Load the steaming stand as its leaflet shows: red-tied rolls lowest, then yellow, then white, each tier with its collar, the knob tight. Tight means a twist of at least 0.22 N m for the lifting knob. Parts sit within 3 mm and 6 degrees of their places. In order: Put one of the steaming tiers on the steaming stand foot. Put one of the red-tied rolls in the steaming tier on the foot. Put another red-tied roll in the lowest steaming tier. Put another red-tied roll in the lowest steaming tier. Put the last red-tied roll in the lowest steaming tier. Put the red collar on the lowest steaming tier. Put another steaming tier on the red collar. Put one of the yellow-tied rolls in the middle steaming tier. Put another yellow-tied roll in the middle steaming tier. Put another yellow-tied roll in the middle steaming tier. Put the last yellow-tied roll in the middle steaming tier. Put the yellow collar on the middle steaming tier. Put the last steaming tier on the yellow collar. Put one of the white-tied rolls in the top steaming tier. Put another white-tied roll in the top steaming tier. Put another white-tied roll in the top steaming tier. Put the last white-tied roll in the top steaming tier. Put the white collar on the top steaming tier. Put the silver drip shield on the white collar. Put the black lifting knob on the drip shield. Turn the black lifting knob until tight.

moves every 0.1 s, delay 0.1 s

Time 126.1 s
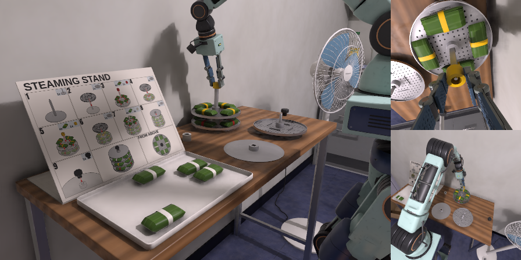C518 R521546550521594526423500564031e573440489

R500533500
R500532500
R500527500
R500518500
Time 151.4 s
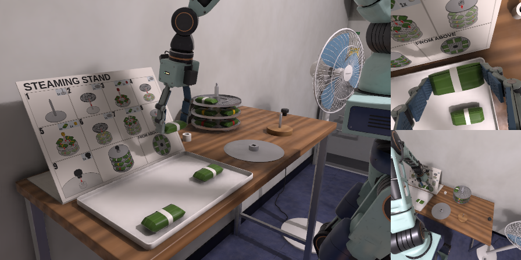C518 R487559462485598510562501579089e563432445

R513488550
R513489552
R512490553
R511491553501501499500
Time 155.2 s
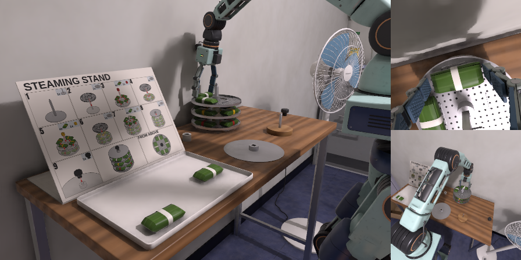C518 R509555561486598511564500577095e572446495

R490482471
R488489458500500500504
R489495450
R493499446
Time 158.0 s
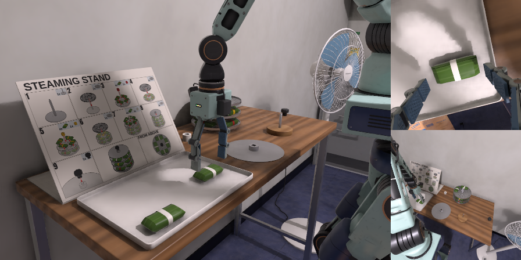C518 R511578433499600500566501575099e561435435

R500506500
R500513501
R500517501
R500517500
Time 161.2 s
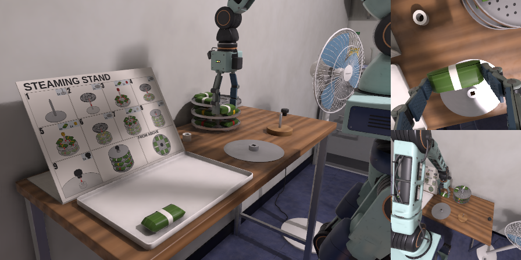C518 R527556504499600500564500577089e580424469

R513490553
R513491553
R512492553
R511495549
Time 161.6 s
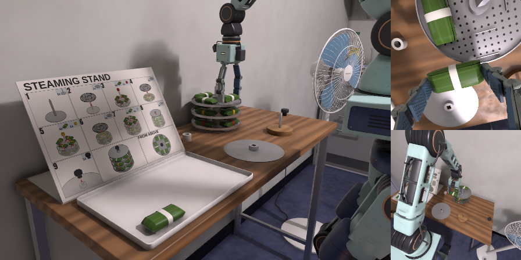C518 R532553525499600500564500577089e582426477

R510497541500499500500
R506503525
R503508512501500500500
R500507503
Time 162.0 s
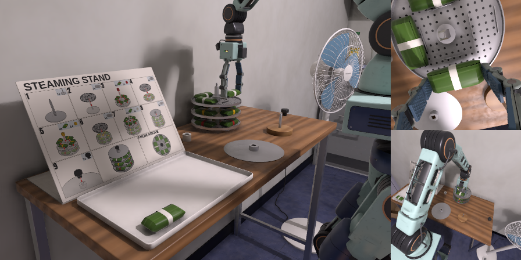C518 R536553540499600500564500577089e582431486

hold
hold
R500500500
R500501500
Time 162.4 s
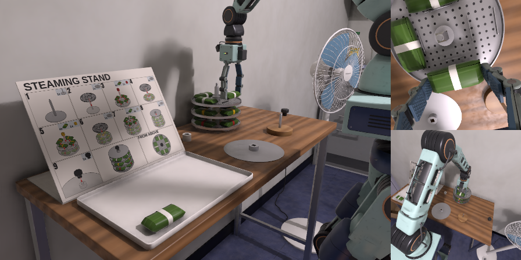C518 R536554540499600501564500577089e582431486

R500505501
R500509501
R500511501
R500509500
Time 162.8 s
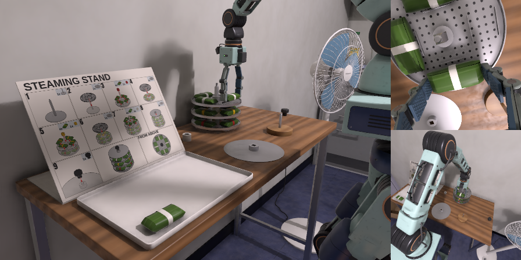C518 R536557540499600501564500577089e581433488

R500506499
R500504499500499500514
R500502500500499500507
R500500501500500500500
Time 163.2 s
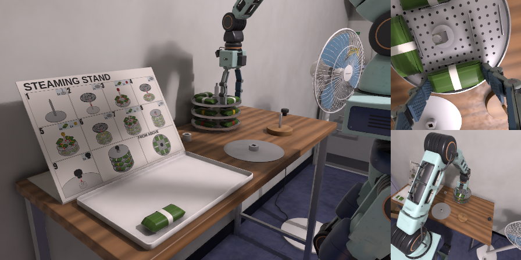C518 R535559540499600501563500578093e580434488

hold
R500500500
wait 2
R500493500
R500487498
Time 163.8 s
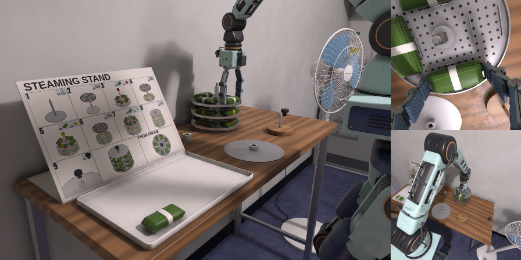C518 R535559540500600500563500577096e581433488

R498483493
R495484484500501500500
R490488470
R486494458500501500503
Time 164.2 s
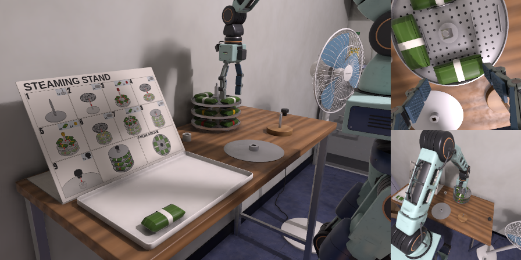C518 R534553537499600501564500577096e582430484

R483499450
R483501449
R483502449
R484503449499501500500
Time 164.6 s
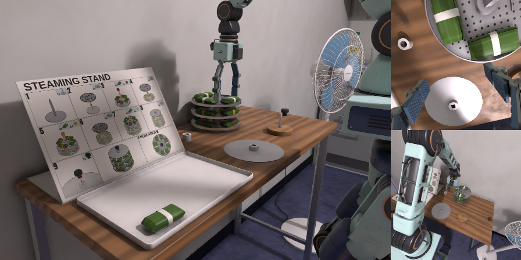C518 R527552514499600501565500576099e581424471

R483504448
R483504448
R483505449500500500500
R483505449500501500500
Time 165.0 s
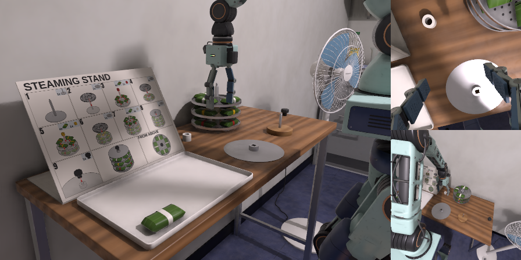C518 R521553494499600501565500576099e579423464

R483506448
R484506449
R484507449
R483507449
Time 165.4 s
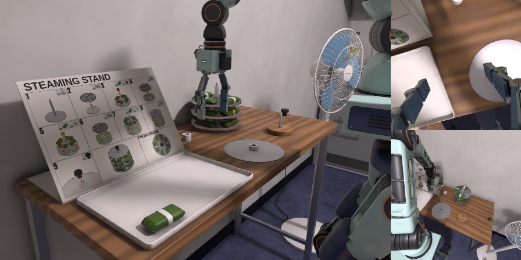C518 R513556469499600501566500575099e573424452

R483507449499501500500
R484508450
R484508450
R483508449
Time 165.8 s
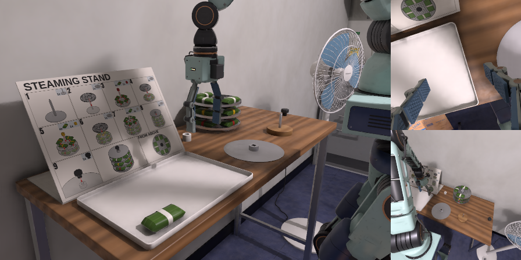C518 R506559447500600500567500574099e568428443

R483509449
R483509449500501501500
R483510449
R484510449
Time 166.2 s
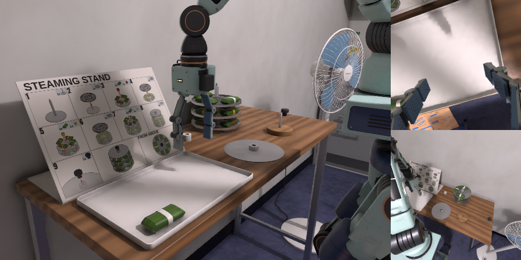C518 R498563424499600500568500574099e562434431

R484511451
R483511449499501500500
R483513449
R484514451
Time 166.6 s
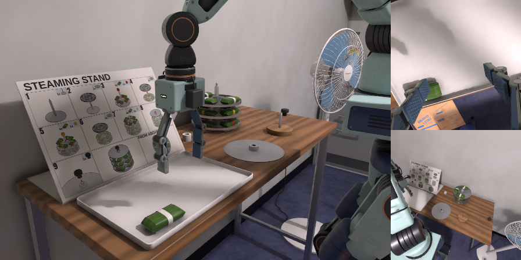C518 R491568402500600500568500573099e556444420

R486516455500501501500
R487517461
R491516474
R495513488
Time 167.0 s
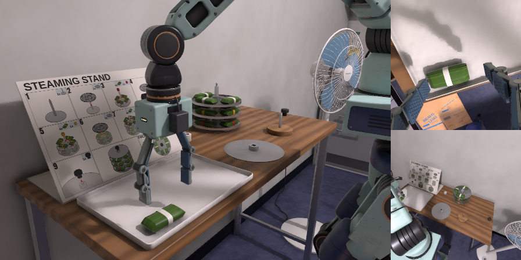C518 R486574385500600500569500572099e553453412

R499507497
hold
R500500500
hold
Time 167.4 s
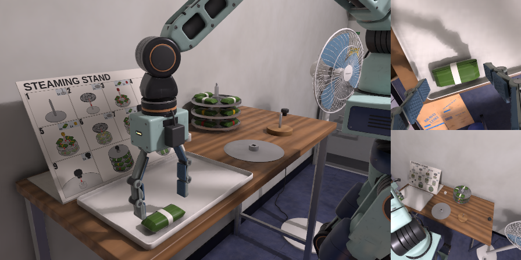C518 R485578382500600500569500572099e552457410

R500501500
R500506500
R500512500499501500500
R500516500
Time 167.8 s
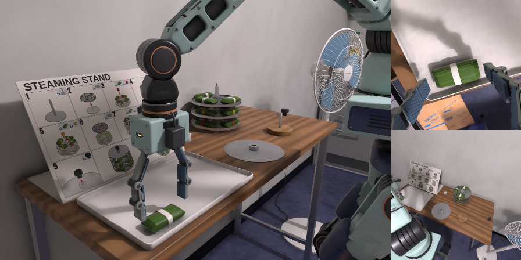C518 R485580382499600499569501572099e551458410

R500517500
R499512500
R500507500
hold
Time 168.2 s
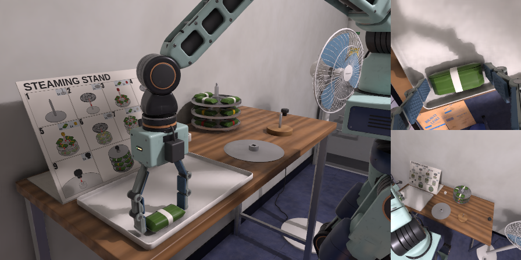C518 R485586382500600499570501572099e550461409

hold
R500500500
R500500500500500500487
hold
hold
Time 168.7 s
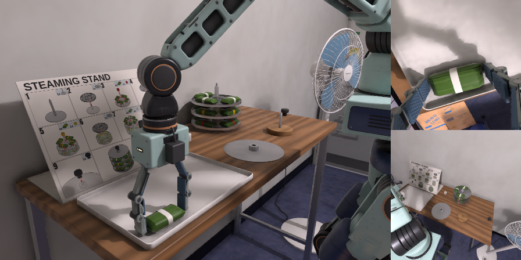C518 R485586382499600499570501572098e549462409

hold
hold
R500500500500500500495
hold
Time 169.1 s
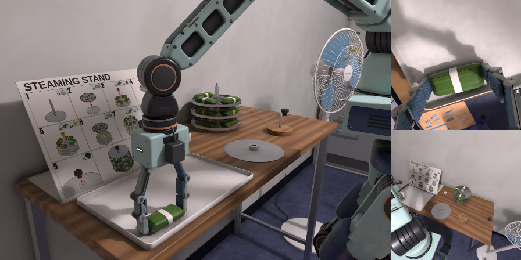C518 R485586382499600499570501572089e549462409

hold
R500493500
R500486501
R502481508
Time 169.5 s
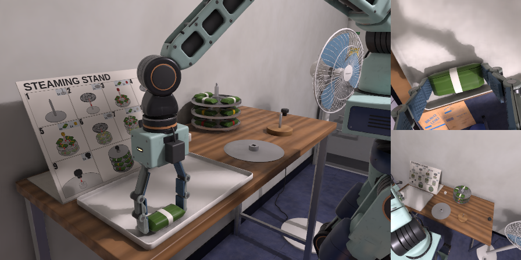C518 R485584382499600499570501572089e550460410

R505481518
R508478531
R511477541
R513477547501502499500
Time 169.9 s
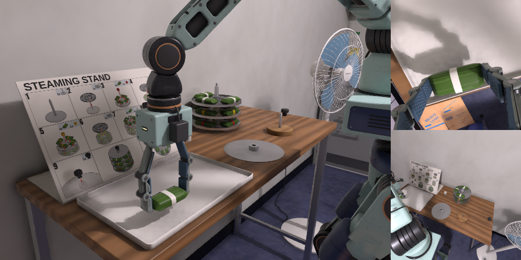C518 R487576389499600499570502572089e553452414

R513478548501505499500
R513479548500508499500
R513480549500509499500
R513480550501510499500
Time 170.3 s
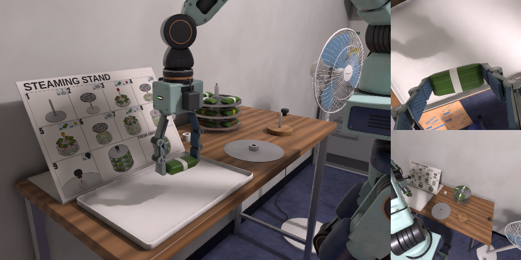C518 R493566413499600499575502566089e560437428

R514480549501510499500
R514481549500510500500
R513481550500510500500
R513482550500511499500
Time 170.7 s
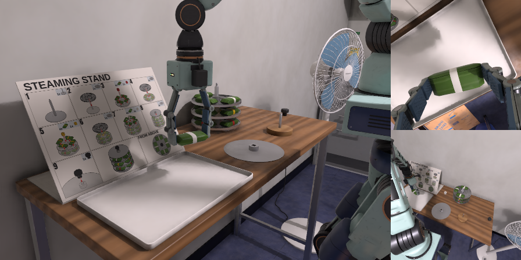C518 R499557435498600499584502554089e567429437

R513482550501511499500
R513483550501511499500
R514483550500511500500
R514484551500511500500
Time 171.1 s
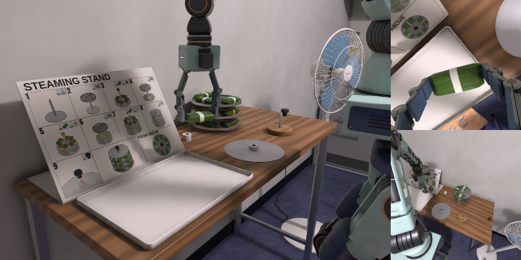C518 R504550454499600500591501541089e572425443

R514484551500511500500
R513484551501511499500
R513485551501512499500
R514486552500512500500
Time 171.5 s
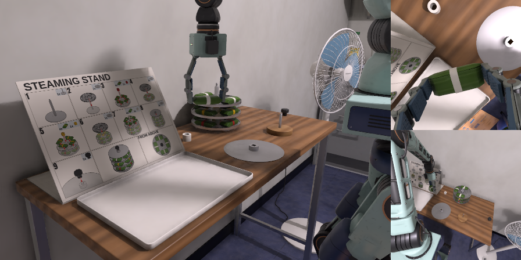C518 R510543479499600500597501523089e578421452

R514487552500512500500
R514488552501512500500
R513490551501512500500
R513490551500512500500
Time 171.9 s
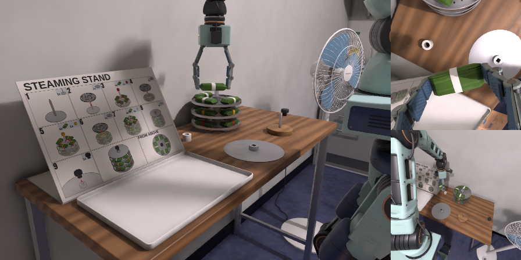C518 R516538499499600500600501507089e579421458

R514491553500513499500
R514493552501513500500
R514495553501514500500
R515497552501514500500
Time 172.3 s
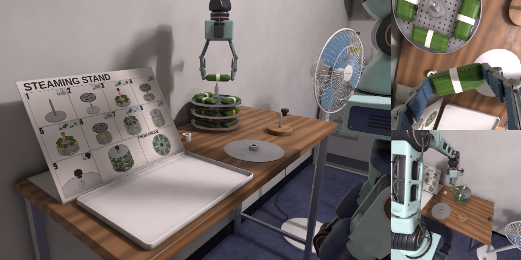C518 R522534522500600500599500487089e578424466

R514500553500515500500
R513505552500516500500
R514510552501517500500
R513518548501517500500
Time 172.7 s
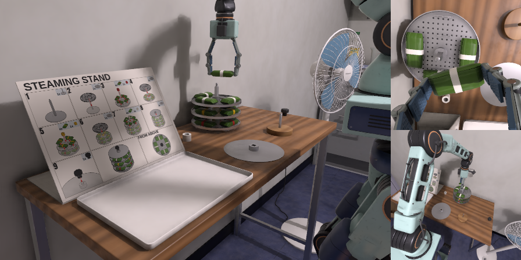C518 R528535548500600500593500462089e574434481

R511526542501517501500
R508534531501516501500
R505537519501513500500
R502530508502508500500
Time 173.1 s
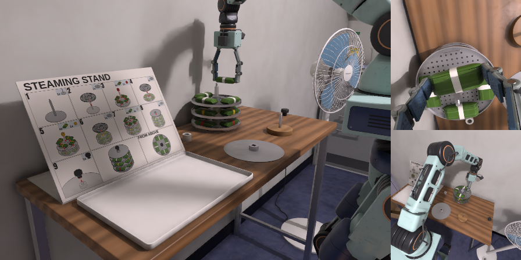C518 R533545563500600499582500443089e571443491

R500520502502504500500
R499509499
hold
R500500500
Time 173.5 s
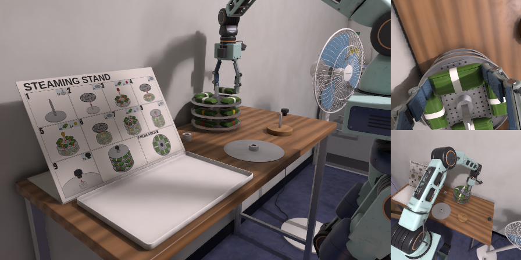C518 R533554565500600501577501436089e569447493

hold
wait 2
R500505500
R500510500499500501500
R500512500
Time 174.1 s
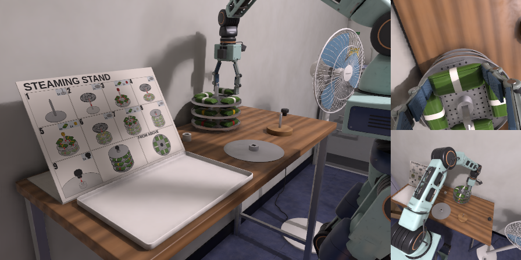C518 R533557565499600501577501436089e569448494

R500509500
R500506500
R500504500500500500514
R500502500500500500507
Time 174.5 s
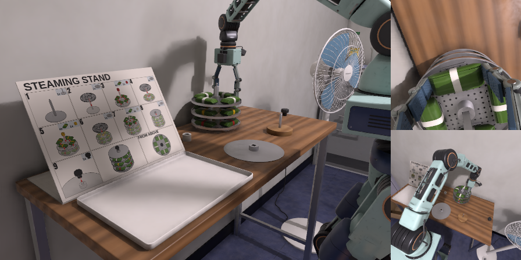C518 R533560565499600500577501436090e568450495

hold
hold
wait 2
R500494500
R500486499
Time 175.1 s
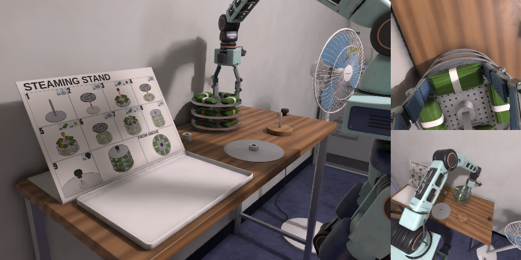C518 R533560565499600500577501436096e569449494

R496478494
R490475486500501500500
R484478477499502500500
R479484470498504501460e494489479
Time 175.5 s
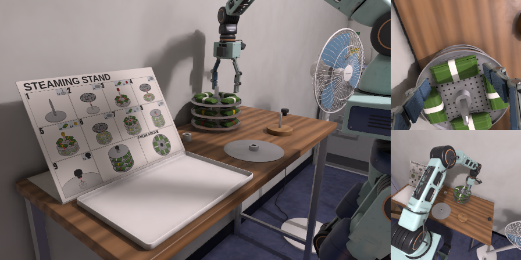C518 R531552562499600500577501436096e569445491

R474490463496507503460
R470494457495510504460
R470498456495511505464
R469502456495511506500
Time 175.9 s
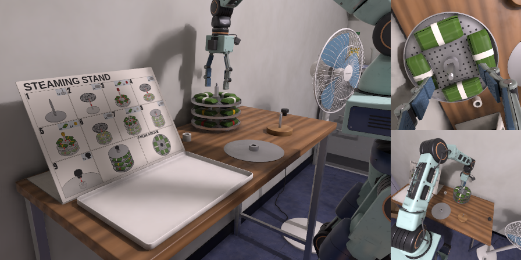C518 R519546544494600495568501427069e567439479

R469506456495511506500
R470512457495511506500
R471519459495511507500
R473524462495511507500
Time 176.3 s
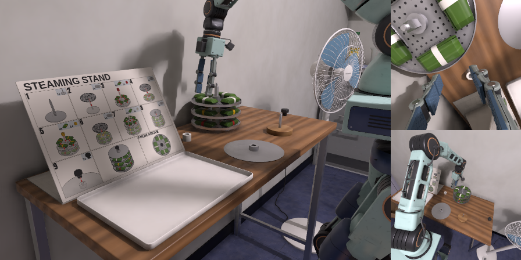C518 R505550525483598490555501416052e565437473

R477532467496511507500
R480539471497511507500
R486542481498509506500
R492541489498507504500
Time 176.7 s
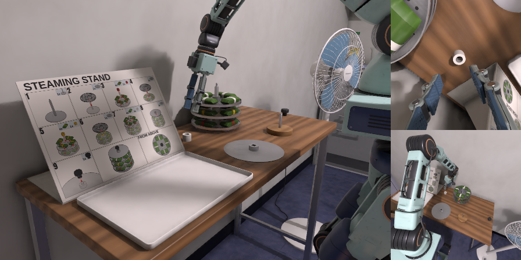C518 R496565511472595488540501408052e561441473

R497532496499504503500
R499520498499502502500
R500510500
hold
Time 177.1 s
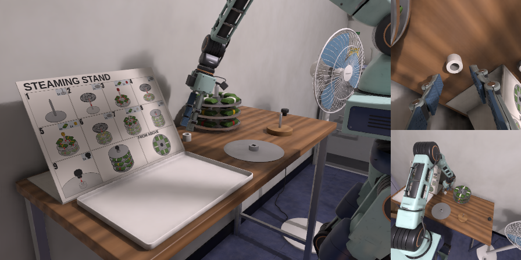C518 R495577509468594488535500406052e559446476

hold
hold
R501506500
R501512500
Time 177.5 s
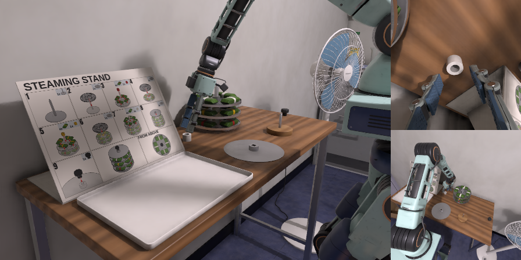C518 R495578509468594488535500406052e559446477

R500516500
R500516500
R500512500
R500506500
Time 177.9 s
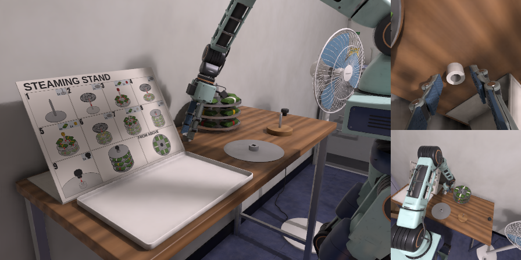C518 R495584509468594488535500406052e558450479

R500502500
hold
hold
R500500500500500501468
hold
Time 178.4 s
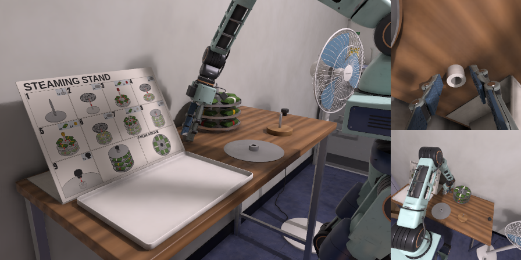C518 R495585509468594488535500406052e558450480

hold
hold
hold
hold
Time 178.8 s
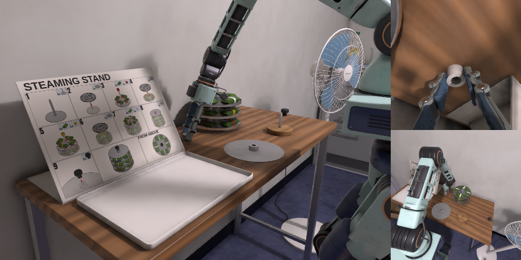C518 R495585509467594488535500406031e558450480

hold
hold
R500494500
R500486501
R502474503
